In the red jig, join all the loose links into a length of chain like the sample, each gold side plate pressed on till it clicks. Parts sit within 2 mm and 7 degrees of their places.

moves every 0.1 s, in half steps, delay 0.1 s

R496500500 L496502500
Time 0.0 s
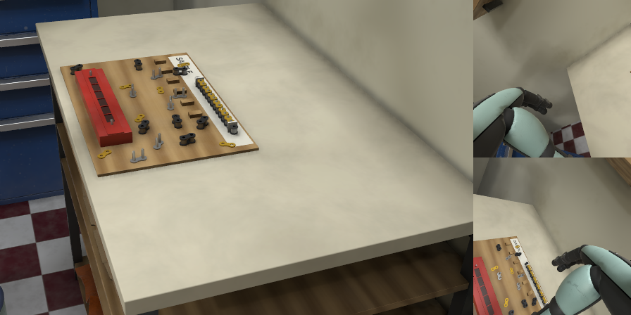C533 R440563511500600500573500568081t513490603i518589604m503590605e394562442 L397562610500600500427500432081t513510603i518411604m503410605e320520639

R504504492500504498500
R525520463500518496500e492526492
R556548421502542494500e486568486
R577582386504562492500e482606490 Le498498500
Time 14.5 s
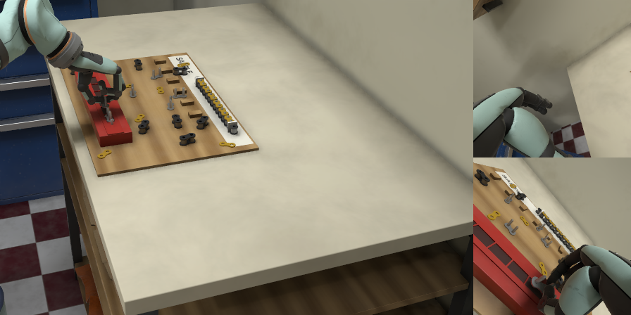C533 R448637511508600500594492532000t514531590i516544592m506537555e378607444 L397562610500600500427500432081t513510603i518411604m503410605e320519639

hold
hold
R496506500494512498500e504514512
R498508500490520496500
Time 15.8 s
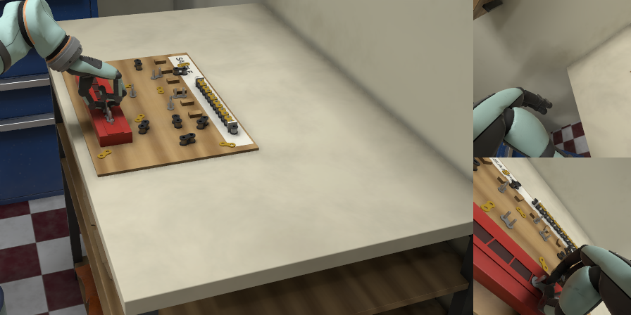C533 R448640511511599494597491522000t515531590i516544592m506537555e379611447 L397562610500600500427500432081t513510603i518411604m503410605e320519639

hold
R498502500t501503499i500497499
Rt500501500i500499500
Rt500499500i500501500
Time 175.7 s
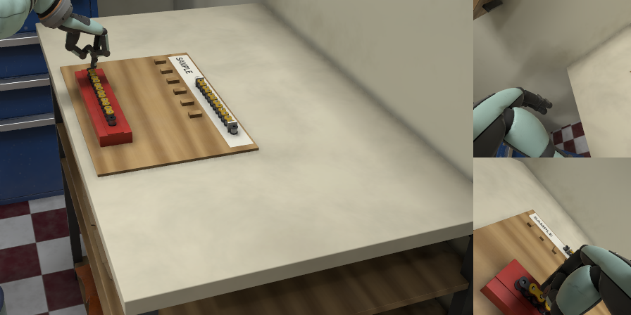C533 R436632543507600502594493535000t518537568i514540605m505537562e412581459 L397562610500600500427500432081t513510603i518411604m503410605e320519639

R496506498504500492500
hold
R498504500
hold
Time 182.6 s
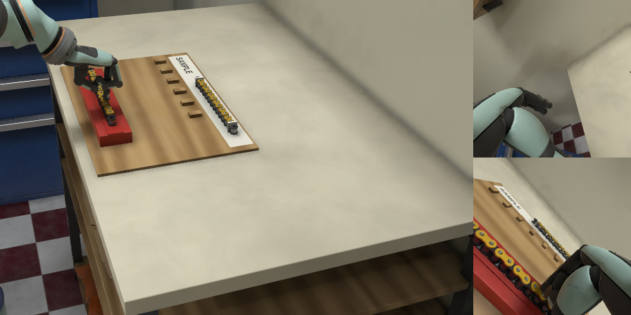C533 R447634512515599505593484534000t518537568i514540605m505537562e390567439 L397562610500600500427500432081t513510603i518411604m503410605e320519639

R496518500
R496520500
R498516500
R498502500
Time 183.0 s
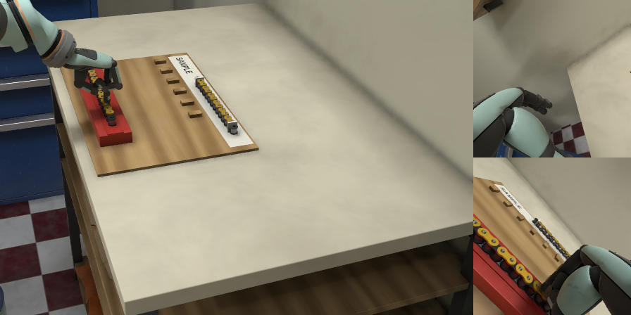C533 R447635512516599505593483534000t518537567i514541605m505537562e391568440 L397562610500600500427500432081t513510603i518411604m503410605e320519639

R498486498
R500482492
R502488484
R507496472e474514485
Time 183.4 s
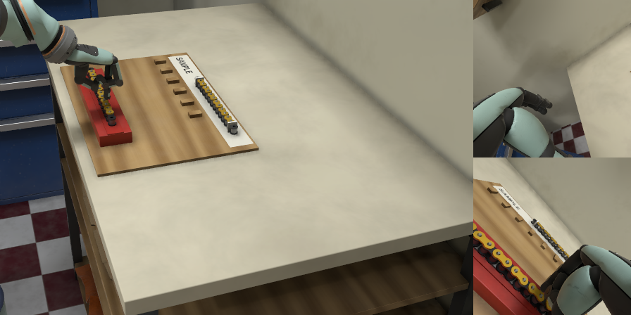C533 R447633512515599505593484534000t518537567i514540605m505537562e389566439 L398562610500600500427500432081t513510603i518411604m503410605e320519639

R511502462e466528483
R507506472e474522487
R504512486e488518494
R500516496e494516496
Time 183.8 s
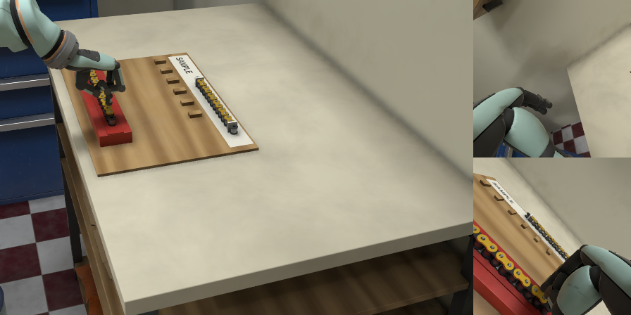C533 R449633505515599506593484534000t518537567i514540605m505537562e383570435 L397562609500600500427500432081t513510603i518411604m503410605e320520639

R496520502
R496518502
R496520500
hold
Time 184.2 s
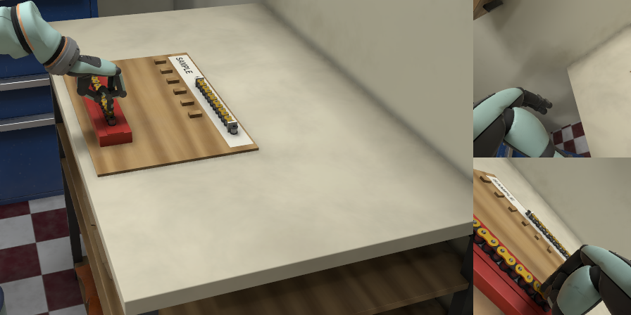C533 R450635505516599506593483534000t518537567i514540605m505537562e383573435 L397562610500600500427500432081t513510603i518411604m503410605e320519639

R498516500
R498502500
R498486498
R500484500i500499500
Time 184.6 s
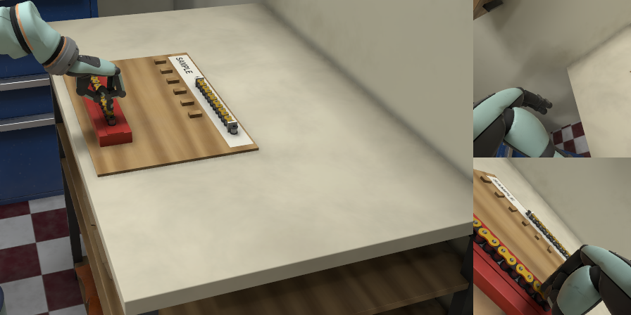C533 R450635505515599505593484533000t518537567i514541605m505537562e382573435 L397562610500600500427500432081t513510603i518411604m503410605e320520639

hold
hold
hold
R498488500
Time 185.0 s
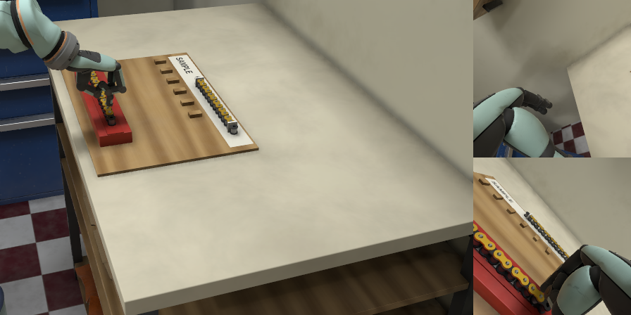C533 R450632505515599505593484534000t518537567i515540604m505537562e382572435 L397562610500600500427500432081t513510603i518411604m503410605e320519639

R496472500e492494496
R488446502498500504500e484504492
R478422505496500508500e482508490
R466414507494500514500e492504496
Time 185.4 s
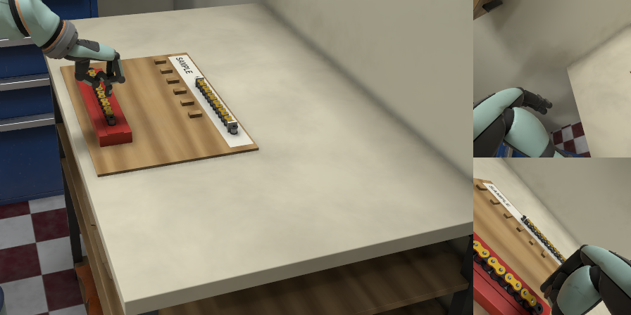C533 R449626505514599505593485533000t518537567i514540604m505537562e380571434 L397562610500600500427500432081t513510603i518411604m503410605e320519639

R458418509492500518500e502492498
R462440507494498516500e506492502
R474462507496498512500e508500502
R486482502
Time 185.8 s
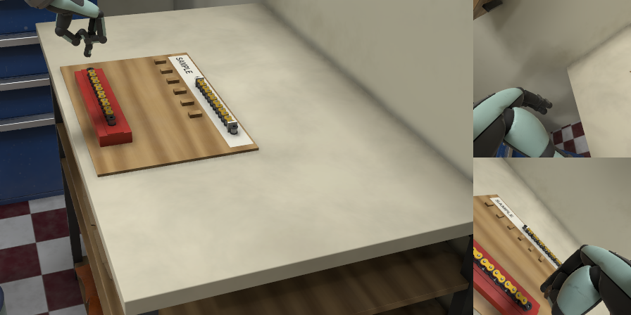C533 R441609506503600501594497534000t518537567i514540604m505537562e380571434 L397562610500600500427500432081t513510603i518411604m503410605e320519639

hold
hold
hold
Rt500500502i500503501m500500501
Rt499498515i499515504m500501510
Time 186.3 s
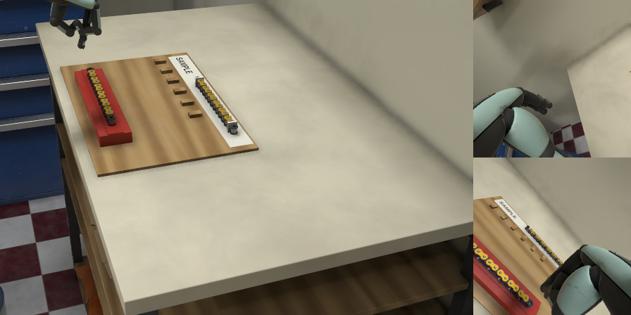C533 R440606507500600500594500535000t518537567i514540604m505537562e380572434 L397562610500600500427500432081t513510603i518411604m503410605e320519639

Rt497484532i500529504m499508527
Rt496464535i501542500m498532540
Rt496455523i503534498m499550533
Rt498467508i504524496m499546517
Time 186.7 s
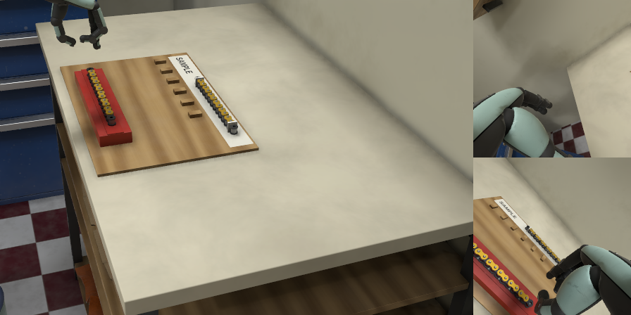C533 R440607507500600500594500535032t514517602i514573608m504551597e380572434 L397562610500600500427500432081t513510603i518411604m503410605e320519639

Rt499482498m500524502
Rt500492498m500511499
hold
hold
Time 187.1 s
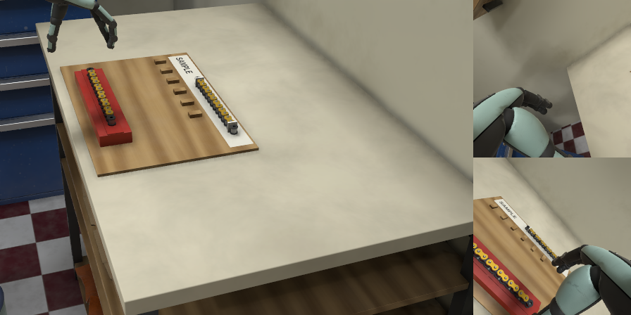C533 R440606507500600500594500535081t513491604i518588604m503588605e380572434 L397562610500600500427500432081t513510603i518411604m503410605e320519639

Rm500501500
hold
hold
hold
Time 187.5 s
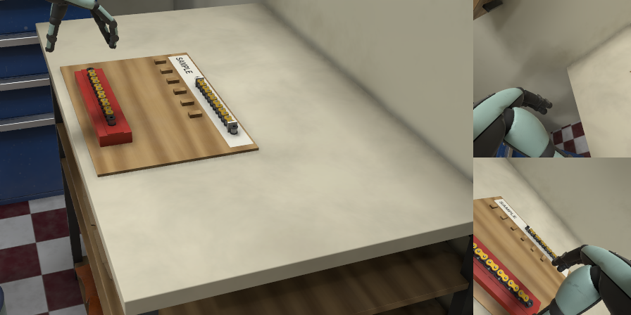C533 R440607507500600500594500535081t513490603i518589604m503590605e380572434 L397562610500600500427500432081t513510603i518411604m503410605e320519639

hold
hold
hold
hold
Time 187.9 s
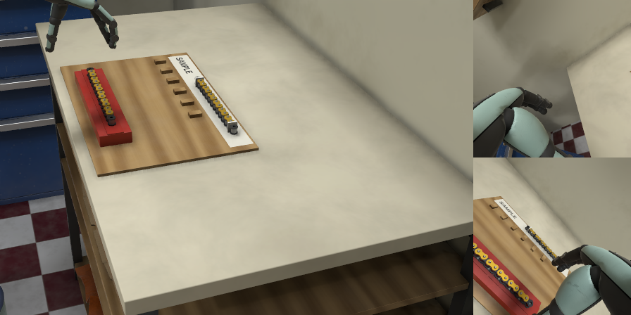C533 R440607507500600500594500535081t513489603i518589604m503590605e380572434 L397562610500600500427500432081t513510603i518411604m503410605e320519639

done
